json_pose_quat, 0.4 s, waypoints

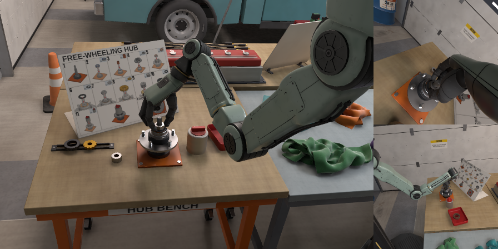R 627 -62 128, 0 0 -100, 35 94 0, 28, tips 20 33 149, 31 80 150, 8 79 150, -13 48 80. Camera -103 557 774, 58 -59 -56, -68 -73 7
{"arm": {"position": [0.627, -0.062, 0.128], "rotation": [0.002, 0.176, 0.984, -0.001], "gripper": 0.028, "thumb": [0.020, 0.033, 0.149], "index": [0.031, 0.080, 0.150], "middle": [0.008, 0.079, 0.150], "ring": [-0.013, 0.048, 0.080]}}

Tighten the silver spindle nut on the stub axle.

{"arm": {"position": [0.628, -0.062, 0.128], "rotation": [0.002, 0.276, 0.961, -0.001], "gripper": 0.011, "thumb": [0.020, 0.042, 0.146], "index": [0.030, 0.073, 0.149], "middle": [0.008, 0.074, 0.149], "ring": [-0.013, 0.048, 0.077]}}
